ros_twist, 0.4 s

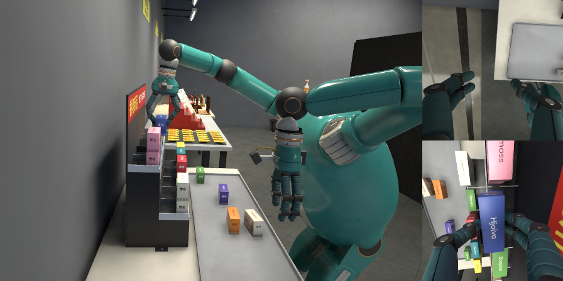R 597 -32 1104, 9 1 -100, 100 3 9, 32, tips 0 -25 145, 12 23 146, -12 23 146. L 303 437 992, 0 0 -100, 1 -100 0, 62, tips 0 40 145, 12 -39 146, -12 -39 146. Base. Camera 550 1127 1293, -11 -97 -21, -99 10 6

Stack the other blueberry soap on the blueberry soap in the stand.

right_twist: {linear: {x: 0.034, y: 0.001, z: -0.007}, angular: {x: 0.00, y: -0.02, z: -0.04}}
right_gripper: {position: 0.017}
right_thumb: {thumb_x: 0.000, thumb_y: 0.000, thumb_z: 0.000}
right_index: {index_x: 0.000, index_y: 0.000, index_z: 0.000}
right_middle: {middle_x: 0.000, middle_y: 0.000, middle_z: 0.000}
left_twist: {linear: {x: 0.000, y: 0.000, z: 0.000}, angular: {x: 0.00, y: 0.00, z: 0.00}}
left_gripper: {position: 0.062}
left_thumb: {thumb_x: 0.000, thumb_y: 0.000, thumb_z: 0.000}
left_index: {index_x: 0.000, index_y: 0.000, index_z: 0.000}
left_middle: {middle_x: 0.000, middle_y: 0.000, middle_z: 0.000}
cmd_vel: {linear: {x: 0.000, y: 0.000}, angular: {z: 0.000}}
